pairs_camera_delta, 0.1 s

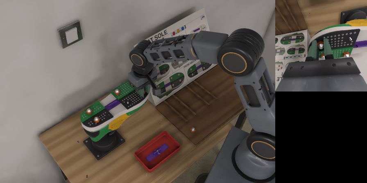R 19 -6 1169, 1 64 77, -78 49 -39, 18. Camera 1118, -1 -64 -77

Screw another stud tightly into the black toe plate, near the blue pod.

position x=+0 y=+0 z=+0 rotation rx=+0.3 ry=+17.6 rz=+21.8 grip=-18
